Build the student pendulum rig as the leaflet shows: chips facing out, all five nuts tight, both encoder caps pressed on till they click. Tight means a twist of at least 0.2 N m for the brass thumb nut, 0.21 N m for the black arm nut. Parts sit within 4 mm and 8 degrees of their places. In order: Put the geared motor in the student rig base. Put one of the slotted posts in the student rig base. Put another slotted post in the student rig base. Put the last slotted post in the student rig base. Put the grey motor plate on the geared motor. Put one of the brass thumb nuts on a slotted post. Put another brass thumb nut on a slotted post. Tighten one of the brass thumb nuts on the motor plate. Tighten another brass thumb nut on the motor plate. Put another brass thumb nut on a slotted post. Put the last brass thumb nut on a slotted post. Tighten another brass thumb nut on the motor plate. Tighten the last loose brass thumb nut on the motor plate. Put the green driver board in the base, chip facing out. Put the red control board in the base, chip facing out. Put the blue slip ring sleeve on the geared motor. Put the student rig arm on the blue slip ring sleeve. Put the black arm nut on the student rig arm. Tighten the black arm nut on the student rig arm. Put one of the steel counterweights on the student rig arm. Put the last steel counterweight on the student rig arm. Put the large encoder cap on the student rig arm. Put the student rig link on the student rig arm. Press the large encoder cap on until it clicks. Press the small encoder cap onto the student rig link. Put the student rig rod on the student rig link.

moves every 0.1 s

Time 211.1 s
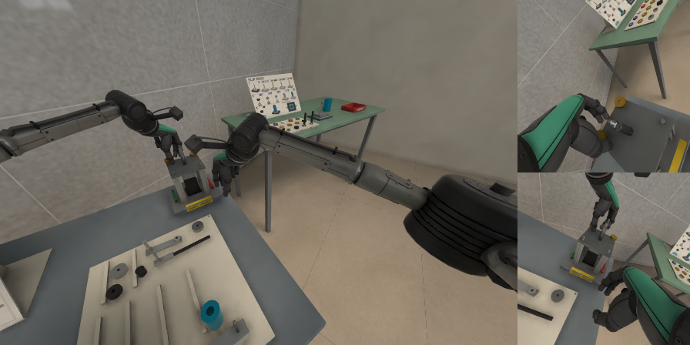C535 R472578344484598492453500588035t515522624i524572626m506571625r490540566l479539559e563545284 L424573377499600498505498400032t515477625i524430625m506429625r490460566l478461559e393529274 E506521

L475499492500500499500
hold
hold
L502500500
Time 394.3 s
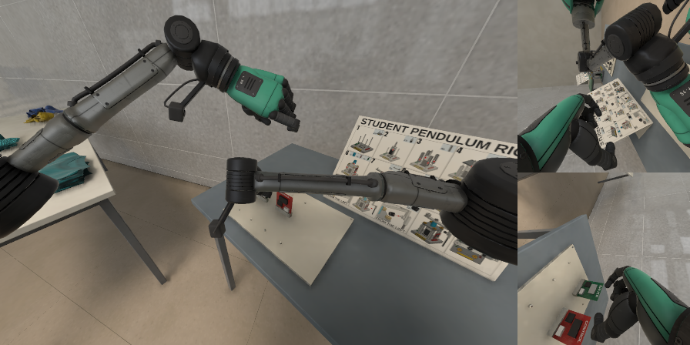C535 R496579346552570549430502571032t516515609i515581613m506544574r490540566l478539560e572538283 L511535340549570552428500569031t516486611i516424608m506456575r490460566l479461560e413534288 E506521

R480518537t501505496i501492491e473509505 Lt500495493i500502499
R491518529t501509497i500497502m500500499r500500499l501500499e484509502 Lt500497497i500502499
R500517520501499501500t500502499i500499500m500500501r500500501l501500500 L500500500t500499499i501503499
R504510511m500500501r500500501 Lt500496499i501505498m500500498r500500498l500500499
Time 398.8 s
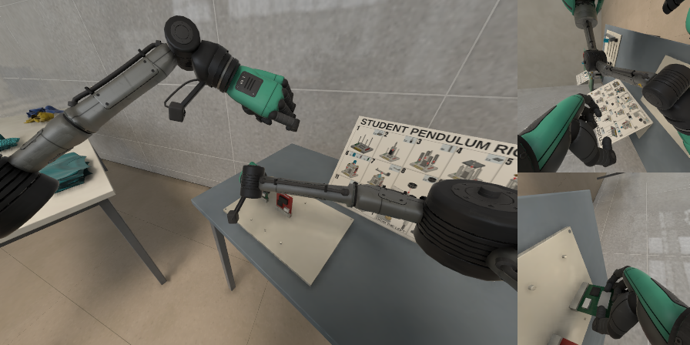C535 R500594365551569551430500571016t517525606i517568608m506545566r490542558l479541553e566546283 L511535340549570552428500569025t516481606i516425608m506456574r490460566l478461560e413534288 E506521

R500486499r500500501
R500480499m500499502r500499502e502488501
R500477500e501486501
R500484500
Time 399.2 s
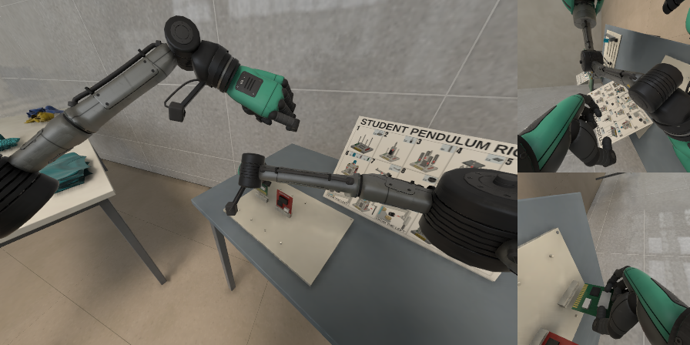C535 R500586365551569551430500571016t517525606i517568608m506544568r490541560l478541554e567542284 L511535340549570552428500569025t516481606i516425608m506456574r490460566l478461560e413534289 E506521

hold
R500500499
hold
R499499498
R497498489500502500500
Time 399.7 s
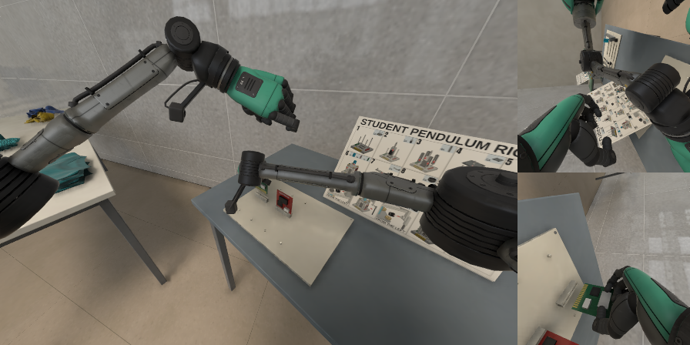C535 R500585365551569551430500571016t517525606i517568608m506544568r490541560l478541554e567542284 L511535340549570552428500569025t516481606i516425608m506456574r490460566l478461560e413534289 E506521

R495498478500505500500
R494498470500507500500
R496497466500508499500t500501500i500496499
R504494463500511499500t500502500e501496500
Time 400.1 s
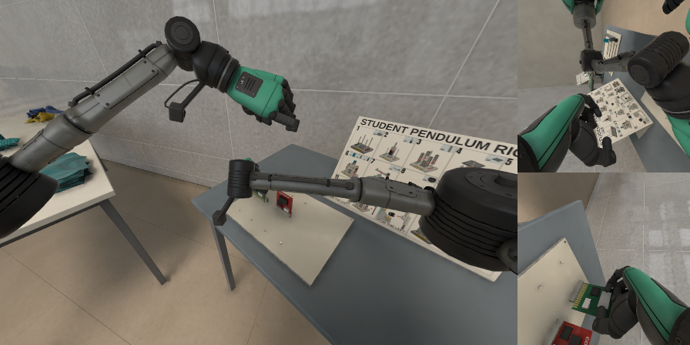C535 R498585353555569546436500577016t517525606i517568608m506544568r490541560l478541554e567542284 L511535340549570552428500569025t516481606i516425608m506456574r490460566l478461560e413534289 E506521

R515490462500513500500i501495498m500500499r500501499e507494499
R527487467500514500500t500503498m500501498r500501498l500500499e514494498
R535486473500515499500t500504498i501495498m500500497l500500498e520494496
R540486476500515499500m500500497r500501497l500501498e522494495
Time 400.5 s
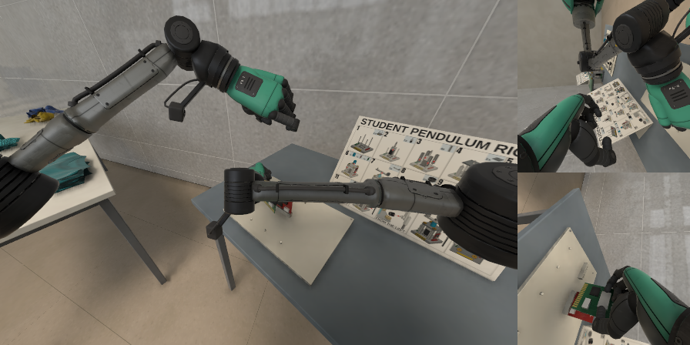C535 R508580339563569535452499588016t517525607i517567608m506544566r490542559l478541553e573539283 L511535340549570551428500569025t516481606i516425608m506456574r490460566l478461560e413534289 E506521

R540485477500514499500m500501497l500501498e523494493
R540486477499514499500r500501498e523496492
R540485477499515499500e523495491 L500501499
R540485477499515499500e524488490 L500511499
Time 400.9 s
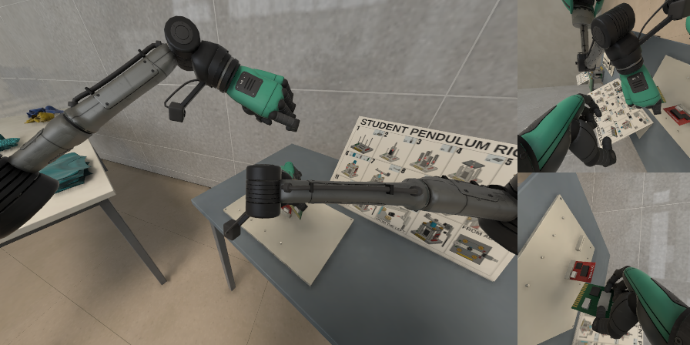C535 R525574329568569522470499595016t517525607i517567608m506545563r490543556l478542552e583538279 L511535340549570552428500569025t516481606i516425608m506456574r490460566l478461560e413534289 E506521

R540485477500514499500e524475488 L499523499
R541486477500514499500e522467486 L498535499
R541485477499515500500e523463482 L498543499
R540485477499515500500e522462479 L498548498500499500500
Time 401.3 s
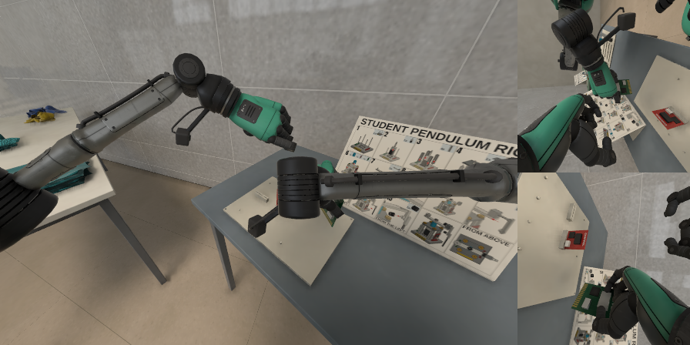C535 R542569318571570509489499599016t517525607i517567608m506545563r490543556l478542551e593526273 L511549340549570552428500569025t516481606i516425608m506456574r490460566l478461560e409540287 E506521

R540485477500514499500e521463476 L498549498
R540486477499514499500e519467474 L498551497e495512496
R539485478499514500500e518468471 L498550498e493520493
R534488481499512500500e515475474 L498549499500499500500e496524493
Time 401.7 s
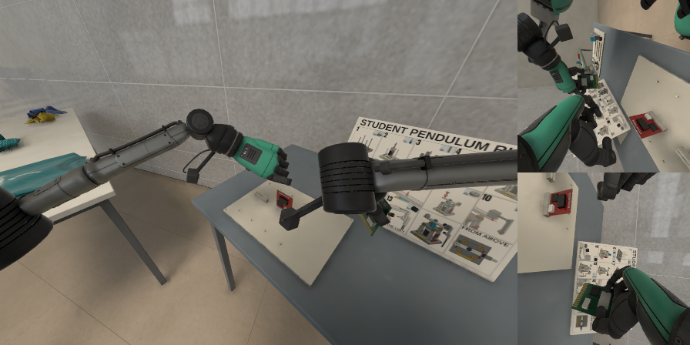C535 R559563309572570495509499600016t517525607i517567608m506545563r490543556l478542551e601511262 L510570339549570552427500569025t516481606i516425608m506456574r490460566l478461560e405548284 E506521

R526490485500510500500e511483479 L500546500e499522494
R515493492500506500500e505490488 L504536504e504514499
Rt500503498 L507527507
Rt500502499i500496499 L505513506
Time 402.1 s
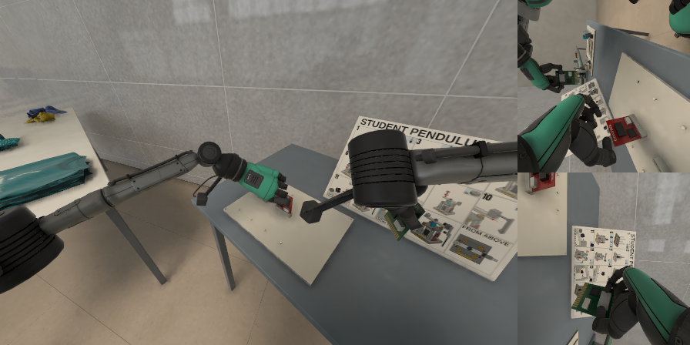C535 R566560304571570488518499598016t517525607i517567608m506545563r490543556l478542551e605507256 L512586340549570552427500568025t516481606i516425608m506456574r490460566l478461560e407555283 E506521

Rt500501499i500497499m500499502r500499501l501499501 L502504502
Rm500499503r500499502l501499502
Rm500499503r500499503
Rm500500503l501499502
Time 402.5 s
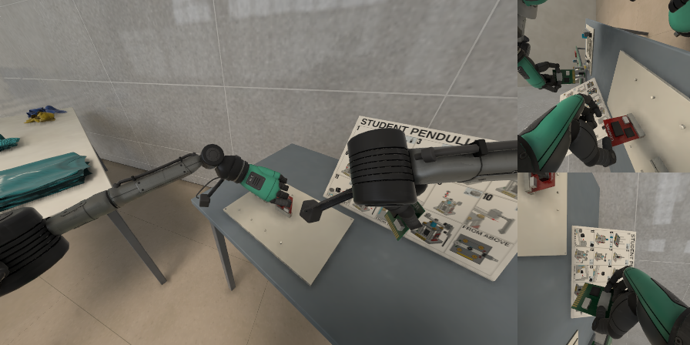C535 R566560304571570488518499598016t517525607i517567608m506544566r490542558l478541553e605507256 L512587341549570552427500568025t516481606i516425608m506456574r490460566l478461560e408556283 E506521

hold
L501505502
L505513504
L509520506499499500500
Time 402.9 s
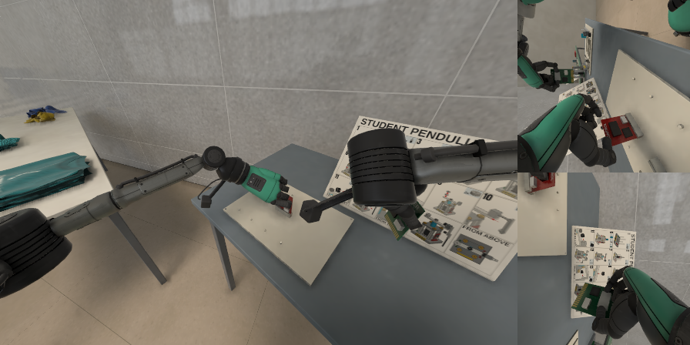C535 R566560304571570488518499598016t517525607i517567608m506544568r490542560l479540554e605507256 L513590342549570552427500568025t516481606i516425608m506456574r490460566l478461560e409557283 E506521

L510521509
L510518509
L509511508
L506505506
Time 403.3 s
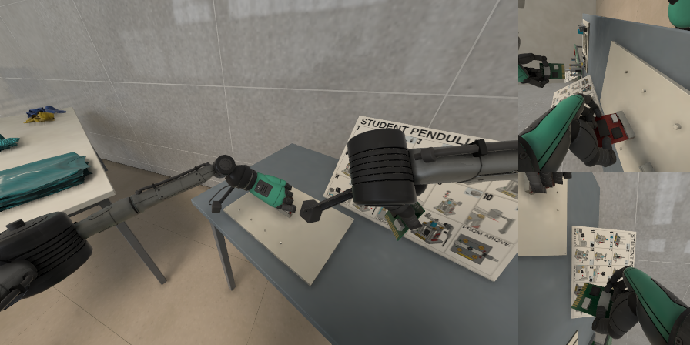C535 R566560304571570488518499598016t517525607i517567608m506544568r490542560l479540554e605507256 L517597345548571552426500568025t516481606i516425608m506456574r490460566l478461560e414561285 E506521

hold
hold
Lt500498500i500503500
Lt501495500i501505500
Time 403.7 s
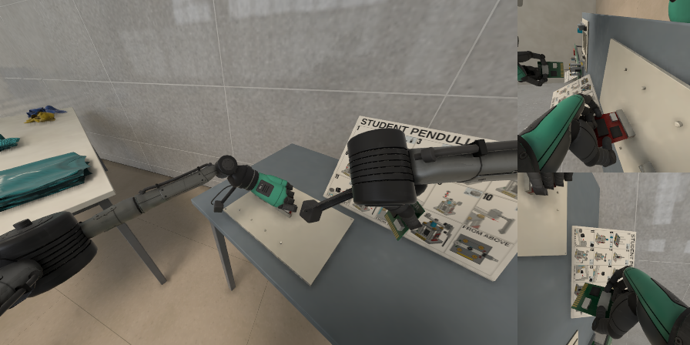C535 R566560304571570488518499598016t517525607i517567608m506544568r490542560l479540554e605507256 L518598346548571552426500568024t516481606i516426608m506456574r490460566l478461560e415561285 E506521

Li501505500
Lt500497500i500505500
Li501505500
Lt500498500i501505500
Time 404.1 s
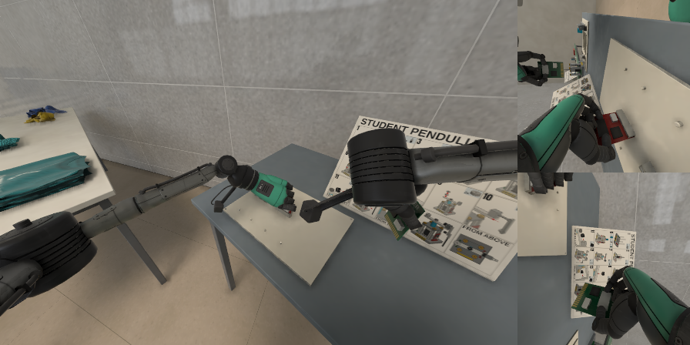C535 R566560304571570488518499598016t517525607i517567608m506544568r490542560l479540554e605507256 L518598346548571552426500568017t517476607i517432608m506456574r490460566l478461560e415561285 E506521

Lt500501500i500501500
Lt500498499i500502498m500500498r500500498l501500498
Li500503498m500500497r500500497l501500497
Lt500495499i500505499m500500497r500500497
L500499500i501505499m500500497r500500497l501500497
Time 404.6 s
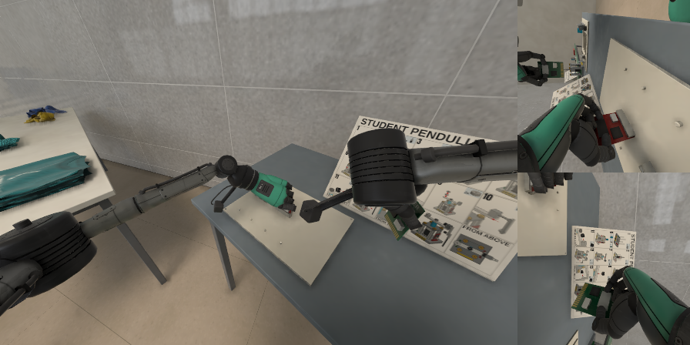C535 R566560304571570488518499598016t517525607i517567608m506544568r490542560l479540554e605507256 L518598346548571552426500568016t517476606i517433608m506456571r490460563l479461557e415561285 E506521

Lm500500497r500500497
Lt500497498m500500497r500500497l500500498
Lt500498499i500503499m500500497l500499498
Lr500499499
hold
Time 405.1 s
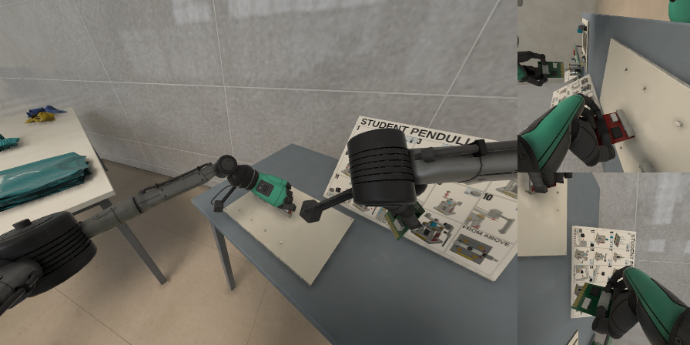C535 R566560304571570488518499598016t517525607i517567608m506544568r490542560l479540554e605507256 L518597346548571552426500568016t517475607i517433608m506456567r490459560l479460554e415561285 E506521

Lm500500501
hold
L500499499
L499499499
L499498499
L499496499
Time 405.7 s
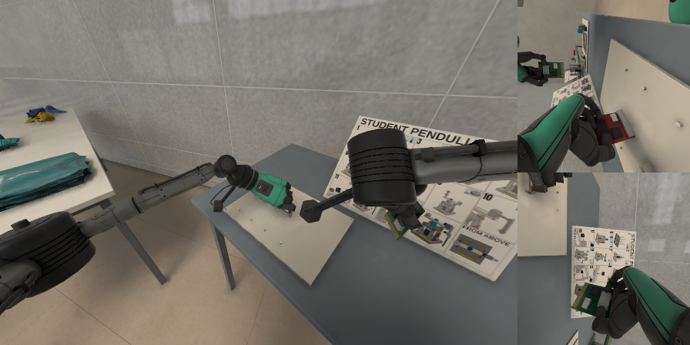C535 R566560304571570488518499598016t517525607i517567608m506544568r490542560l479540554e605507256 L517597346548571552426500568016t517475607i517433608m506456568r490459560l479460554e415561285 E506521

L500490499
L500485500
L500479500e499487504
L500478500
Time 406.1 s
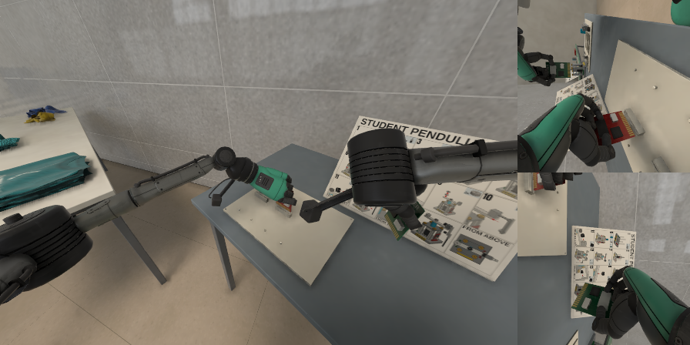C535 R566560304571570488518499598016t517525607i517567608m506544568r490542560l479540554e605507256 L517590346548571552426500568016t517475607i517433608m506456568r490459560l479460554e414558286 E506521

L500484500
hold
hold
hold
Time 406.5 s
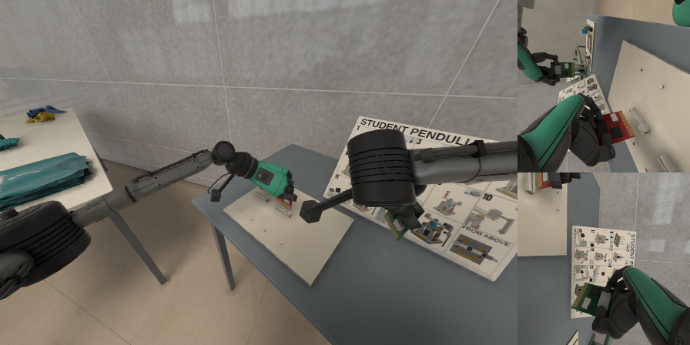C535 R566560304571570488518499598016t517525607i517567608m506544568r490542560l479540554e605507256 L517588346548571552426500568016t517475607i517433608m506456568r490459560l479460554e414556286 E506521

L493496499500496500500
L486492498500491500500
L478489498501486500500
L474487497501483499500
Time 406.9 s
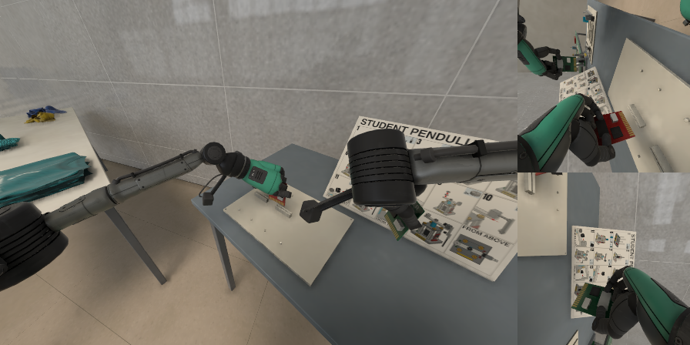C535 R566560304571570488518499598016t517525607i517567608m506544568r490542560l479540554e605507256 L510584346539570559417500556016t517475607i517433608m506456568r490459560l479460554e408554284 E506521

L472486497501482499500
L471485498501482499500l500500501
L471485498501481499500i501504498
R498500499 L471486498500481499500t500497498i501505498m500500499r500499499l500499500
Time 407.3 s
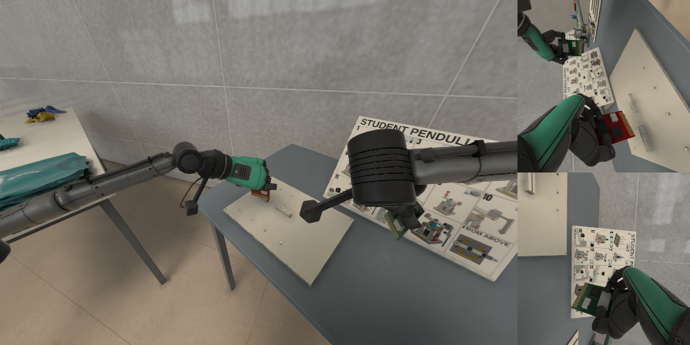C535 R566560304571570488518499598016t517525607i517567608m506544568r490542560l479540554e605507256 L497578345523569569405500531016t517475607i517433608m506456568r490459560l479460555e396549276 E506521

R488502500500498504500e493491501 L471485498500481499500m500500498l500499499
R475504502499496508500e486482502 L471485498501481499500t500496498m500500497r500499498l500499498
R463506502499494511500t499501499r500500501e482483506 L471485498501481500500i501506498r499499498e484489484
R454508503499493514500i501496498e482493512 L471485499501481500500m500499498r499499498l500500498
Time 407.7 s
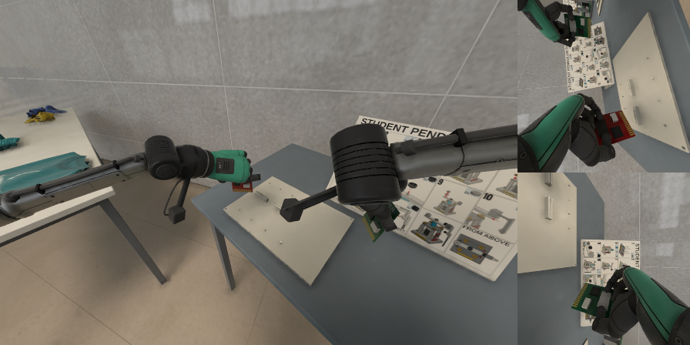C535 R553563305563578492511502599016t517525607i517567608m506544568r490541560l479540554e600501257 L484572345503568574400501503015t517475607i517433608m506456565r490458558l478459553e388544269 E506521

R450509503499492516500t499502499m500500499r500500499e485500514 L471485500501481499500m500499498
R449510503498492517500t499503499i501495498l500501499e486505515 L471486499500481499500t500497498i501505498r500499499
R448510504498492517500m500500498r500501498e488506515 L471486499500481500500
R447510504498491518500t500504498i501494498m500500497r500501498l500501498e488511516 L471486500501480500500m500500501
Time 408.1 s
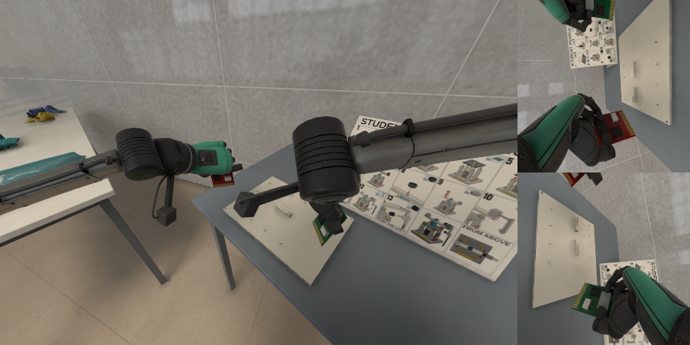C535 R531568307543590496498506600016t517525607i518567608m506544566r490542559l479541553e592502264 L471566345483567572403502476016t518475607i518433608m506455563r490457557l478459552e384542263 E506521

R448510504499491518500r500501498e488516517 L471485500501480499500
R448511504499492517500m500501498r499501498l500501498 L471486499501481499500t499496498i500506498m501500500
R448511504499492517500 L471485500501481500500m500500499
R448511504499491518500 L471485500501481500500r500500499
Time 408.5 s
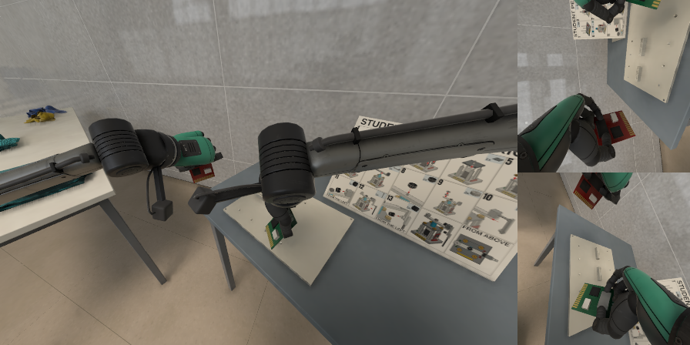C535 R508572308521598498484506599016t517525607i518567608m506545564r490543557l478542551e586508271 L458560345464566566414504450016t517475607i517433608m506455563r490457557l478459552e382540260 E506521

R448510505499491518500e486517514 L472485500501481500500l500499499
R448511505499492518500e485516513 L472485500501481500500
R449511505499492517500e485519513 L471485500500481500500
R452510504499492517500e484521512 L470485500500481499500
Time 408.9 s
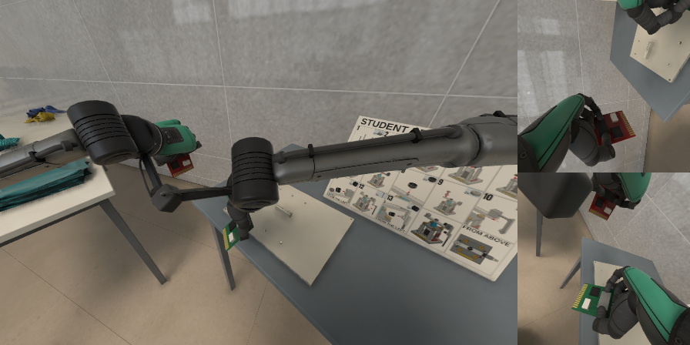C535 R485577310498600496471503596016t517525607i518567608m506545564r489543557l478542551e579516277 L445554344448566554431505428016t517475607i517433608m506455563r490457556l478458551e381538259 E506521

R459509504499493514500e488517509 L470486501501480499500
R469507503499495511500 L471486501501480500500t500497499i501505498
R482503502500497507500 L471484501501481500500t500497498i501506497
L471485501501481500500t500496498
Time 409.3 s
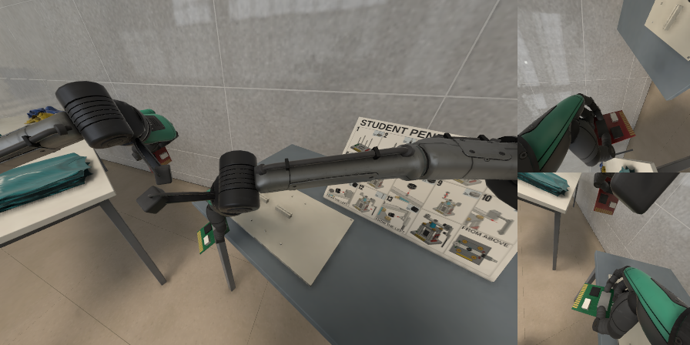C535 R473580311485599494465500594016t517525607i518567608m506545564r489543557l478542551e574522281 L431548344435566539454507411016t517475607i517433608m506455563r490457556l478458551e382537260 E506521

Rt500503498i501495498m500500499 L471485501501481500500
Rt500501499i500497499m500499501l500499501 L471485501501481500500i501506498
Rm500499502r500499502l501499502 L470485501501481499500
Rm500499503r500499503 L470485501501481499500
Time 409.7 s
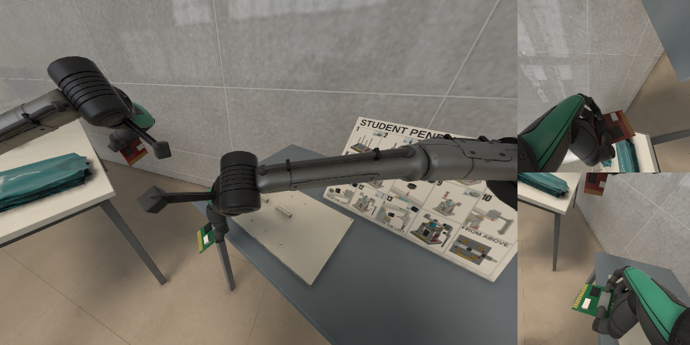C535 R473580312485599495465499594016t517525607i517567608m506544565r490542558l478541553e574522281 L418542344428566520480509402016t517475607i517433608m506455563r490457556l478458551e383536262 E506521

Rm500500503l501499502 L470485501501481500500t499497498i501505498
L469485501500481500500i501506498
L469485501500481500500
L469485501501481500500t500496498e505493507
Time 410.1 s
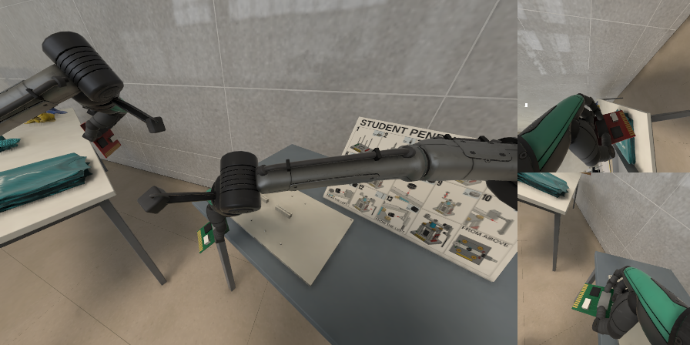C535 R473580312485599495465499594016t517525607i517567608m506544567r490542560l479540554e574522281 L405536344425567500509509401016t517475607i517433608m506455563r490457556l478458551e385535265 E506521

L469485501501481500500e505493507
L469485502501481500500e506492507
L469485502501481500500t500497498e506491506
L469485501501481500500t500496498e506483505
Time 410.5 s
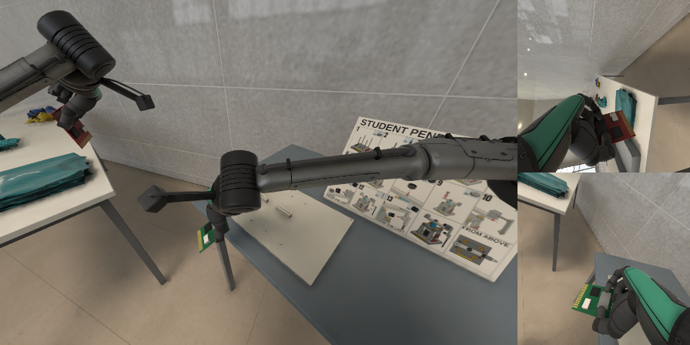C535 R473580312485599495465499594016t517525607i517567608m506544567r490542560l479540554e574522281 L392530344429567480536510407016t517475607i517433608m506455563r490457556l478458551e387531268 E506521

L469486501501481500500e505475502
L469485501501481499500e506472501
Re500496499 L469484501502481499500e509474502
L468485500502482500500e511479506
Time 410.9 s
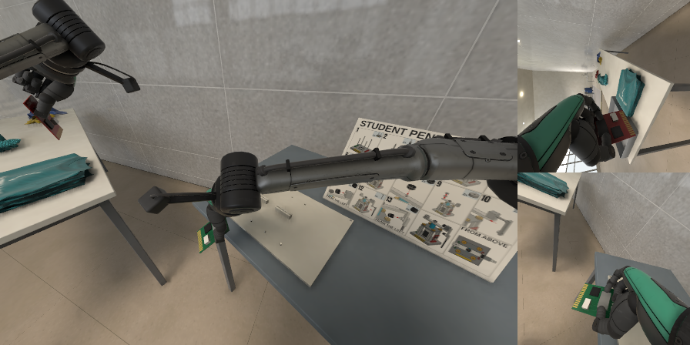C535 R473580312485599495465499594016t517525607i517567608m506544567r490542560l479540554e574521281 L379523344438568462561511422016t517475607i517433608m506455563r490457556l478458551e390520269 E506521

L468486501501482500500e513485507
L470486502501483500500e516486512
L475488501501486500500
L481492500501489500500
